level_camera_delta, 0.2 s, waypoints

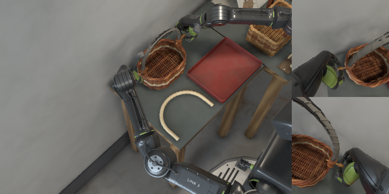R 97 1237 939, -22 97 -13, -70 -6 71, 1, tips 18 34 106, 19 57 108, 6 44 64, -10 41 57, -21 40 52. L -90 1236 748, 49 84 21, 69 -23 -68, 1, tips 17 -34 106, 18 -57 108, 6 -44 64, -9 -41 57, -21 -41 52. Camera 2088, -4 88 47, 100 5 0

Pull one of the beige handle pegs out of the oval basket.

R511500511500500500499t501504498i501496498m500501498r500501499l500500499 L489500488500500500499t500495498i501505498m500500499r499500500l500500500
